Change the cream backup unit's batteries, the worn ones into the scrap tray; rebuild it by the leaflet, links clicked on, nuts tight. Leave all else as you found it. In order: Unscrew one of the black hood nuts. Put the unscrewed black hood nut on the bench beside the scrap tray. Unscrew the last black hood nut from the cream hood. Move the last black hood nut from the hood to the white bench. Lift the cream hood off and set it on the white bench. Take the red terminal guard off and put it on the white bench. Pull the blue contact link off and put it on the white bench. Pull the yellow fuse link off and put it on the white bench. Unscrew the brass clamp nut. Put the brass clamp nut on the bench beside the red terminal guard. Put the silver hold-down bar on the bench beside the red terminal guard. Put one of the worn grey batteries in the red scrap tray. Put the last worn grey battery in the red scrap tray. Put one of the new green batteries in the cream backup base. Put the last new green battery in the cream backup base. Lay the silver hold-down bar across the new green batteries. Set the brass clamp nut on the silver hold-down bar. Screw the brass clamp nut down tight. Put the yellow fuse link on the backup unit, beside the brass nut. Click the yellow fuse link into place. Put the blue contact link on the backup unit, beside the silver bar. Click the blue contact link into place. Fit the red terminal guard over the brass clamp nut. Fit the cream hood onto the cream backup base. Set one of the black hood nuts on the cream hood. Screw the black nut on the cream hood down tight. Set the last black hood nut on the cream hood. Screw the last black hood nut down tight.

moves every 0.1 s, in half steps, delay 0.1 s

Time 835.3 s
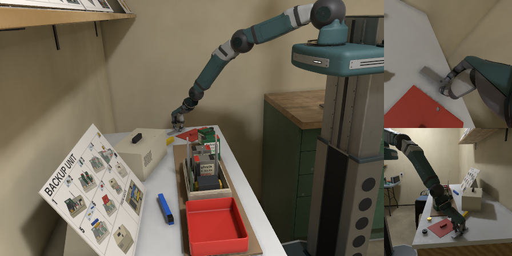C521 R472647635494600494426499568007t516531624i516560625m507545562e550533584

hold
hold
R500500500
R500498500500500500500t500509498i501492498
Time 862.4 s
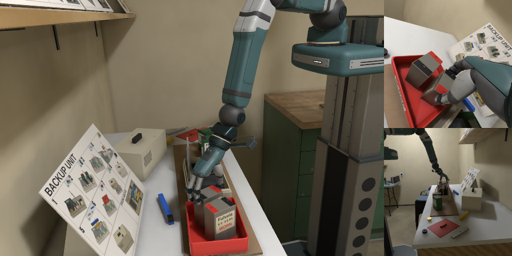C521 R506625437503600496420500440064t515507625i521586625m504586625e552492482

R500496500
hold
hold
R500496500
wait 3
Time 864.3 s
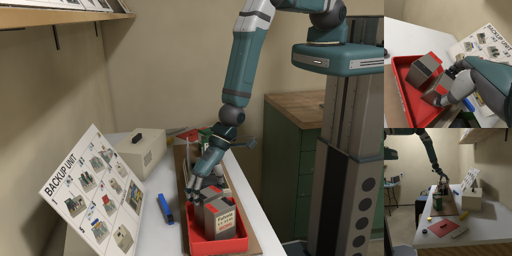C521 R505624437503600496420500440079t515499625i521593625m504593625e552492482

hold
Rt500502500
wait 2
R500484502m501500500
R500466504
R502440514498504500500
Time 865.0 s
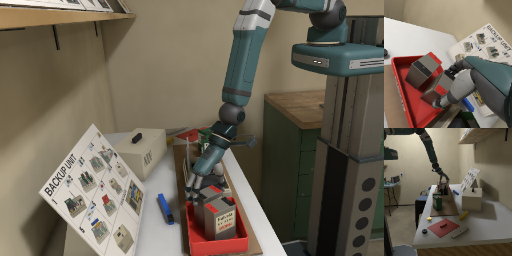C521 R505622437503600496420500440084t515497624i521596625m504596625e552491482

R507424530496508498500
R509432564492518498500
R514452596490528496500
R516476616486534496500
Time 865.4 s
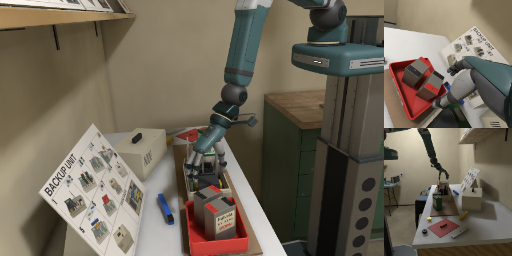C521 R507609446503600492415498448084t515497624i521596625m504596625e554477487

R517490618486536496500
R515500618486536496500
R510502616486538498500
R508506612486538498500
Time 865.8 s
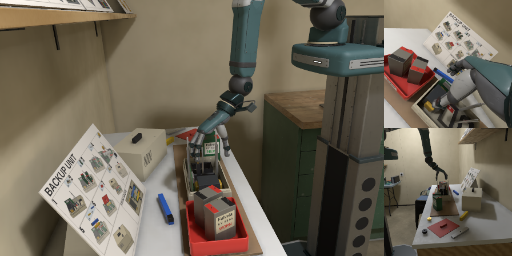C521 R510607469501598481404496471084t515497624i521596625m504596625e551471497

R508506610486538498500
R506506606488536500500
R504504606488536500500
R504504604488538500500
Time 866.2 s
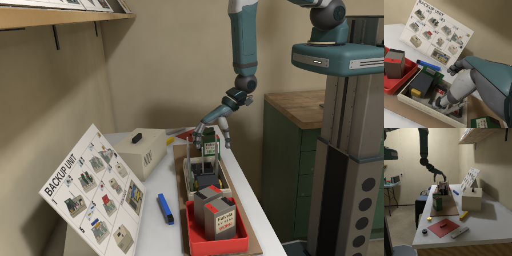C521 R512608490495596472400494498084t515497624i521596625m504596625e545471508

R502504602486538502500
R502506598488538502500
R502504598488538502500
R500504596488538504500
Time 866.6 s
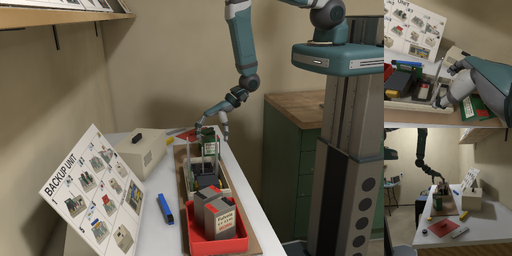C521 R512608509486593465403495525084t515497624i521596625m504596625e540474520

R500504596488538504500
R500504596488538504500
R498504596488538504500
R498504596488538506500
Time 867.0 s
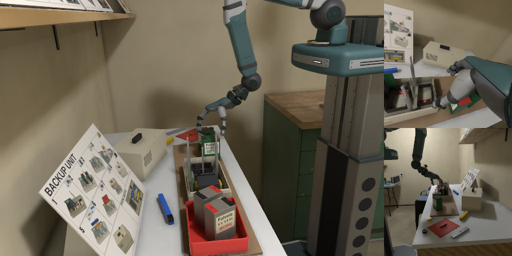C521 R512609528473589462414496551084t515497624i521596625m504596625e537478534

R496504596488536506500
R496504598490536506500
R496508598488536506500
R494514596488536508500
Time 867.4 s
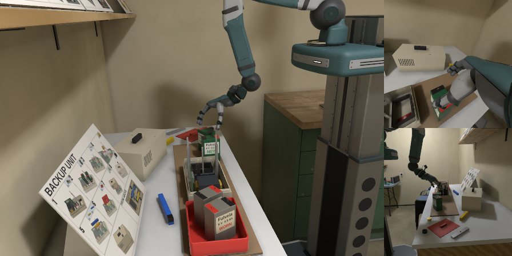C521 R510610547460584463430498571084t515497624i521596625m504596625e537481549

R494520590490534508500
R495526568494524506500
R499528542496514504500
R500520520
